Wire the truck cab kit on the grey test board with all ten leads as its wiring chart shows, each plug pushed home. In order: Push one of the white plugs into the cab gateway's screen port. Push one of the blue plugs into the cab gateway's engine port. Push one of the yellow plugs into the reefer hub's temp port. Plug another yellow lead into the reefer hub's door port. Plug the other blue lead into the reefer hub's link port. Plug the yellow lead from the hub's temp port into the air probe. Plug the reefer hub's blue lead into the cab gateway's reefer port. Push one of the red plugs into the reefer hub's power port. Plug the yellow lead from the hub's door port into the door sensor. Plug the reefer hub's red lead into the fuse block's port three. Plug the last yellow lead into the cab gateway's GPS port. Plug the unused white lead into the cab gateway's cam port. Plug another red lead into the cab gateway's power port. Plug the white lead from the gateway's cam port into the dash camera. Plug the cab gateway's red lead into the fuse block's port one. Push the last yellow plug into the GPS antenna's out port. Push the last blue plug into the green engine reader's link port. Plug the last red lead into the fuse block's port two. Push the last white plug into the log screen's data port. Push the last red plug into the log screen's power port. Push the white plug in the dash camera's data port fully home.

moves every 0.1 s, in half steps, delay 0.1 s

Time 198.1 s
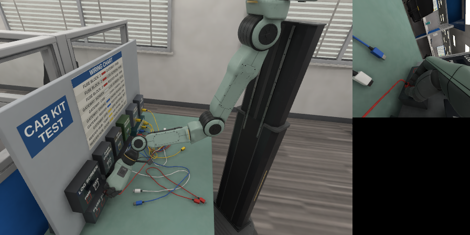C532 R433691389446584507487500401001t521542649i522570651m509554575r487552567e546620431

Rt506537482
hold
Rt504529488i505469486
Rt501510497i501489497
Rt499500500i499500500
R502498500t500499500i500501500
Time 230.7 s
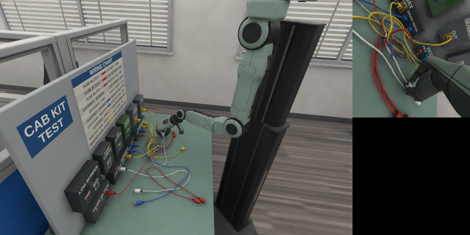C532 R486700512499591542400500498000t519543648i521571651m508553582r487548573e577625436

R502492500
R502474500m500500497r500501497
R504456494502496500500t504532487i506467485m500501497
R511448487506488502500t503525491i505473489m500501497r500501497
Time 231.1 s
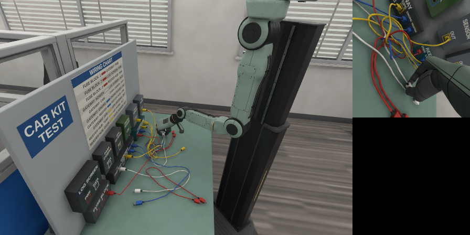C532 R486697512499591542400500498000t519543648i521571651m508553577r487550569e578625435

R519452477510480503500t503520493i504478492r500501498
R524460471514474503500t504524491i504474490r500502499
R526466467518470503500t504528489i505471488
R528468468518470503500t505531487i505467485m500500501
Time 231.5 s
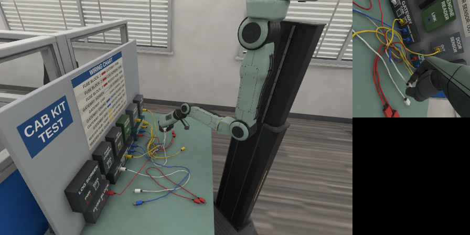C532 R489687507491588548401499483001t518543648i522571651m508554575r487551567e584625429

R520470465512468503500t506535485i507464483
R507476458506466500500t507538483i508461480
R495480456504466500500
R491482453500464500500
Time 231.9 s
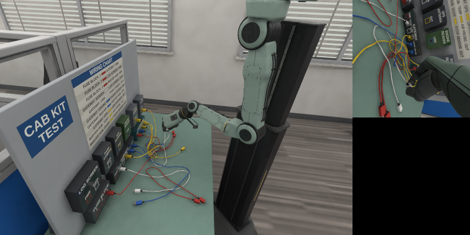C532 R493680499477582552409500459000t518543648i522571651m508554575r487552567e590623422

R489482451498464500500t507538482i508461480
R489480453500464500500
R489482451500464500500
R487482453498464500500
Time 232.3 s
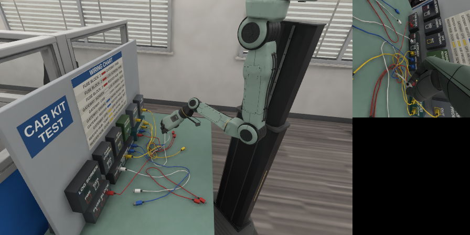C532 R490675488463581545423501436000t518543648i521571651m508554575r487552567e590623422

R485484453498464500500
R483488453498464500500
R477494451498464498500
R467504450498464498500
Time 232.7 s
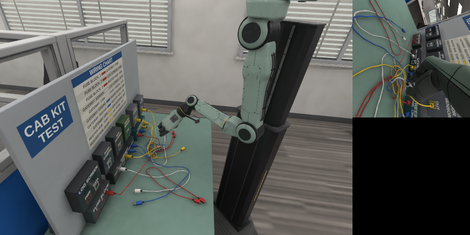C532 R487672477452581533443500418000t517543648i521571651m508554575r487552567e588624424

R459512449498464500500
R453514449498464500500
R443520452498466500500
R428530458498468500500
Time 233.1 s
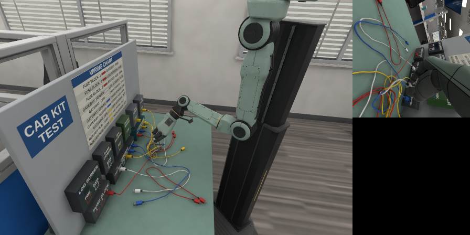C532 R479673466446582521464501407000t517543648i521571651m508554575r487552567e583625432

R421534455498476500500
R425534443498486500500
R438534434
R448532431
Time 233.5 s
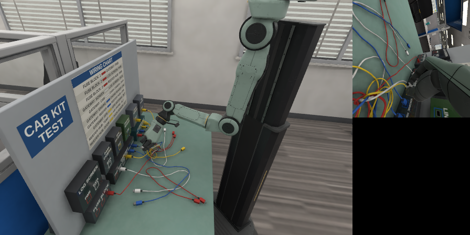C532 R461681453444582509485501401000t517543648i521571651m508554575r487552567e570625440

R456530437
R463532452
R466530468
R471526478
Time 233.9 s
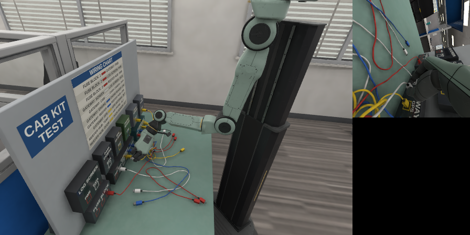C532 R451688440444582509486501401000t516544648i522571651m508554575r487552567e564624440

R481516489
R492506496
Rt510535484i507463482
Rt509528489i505470487m500500499
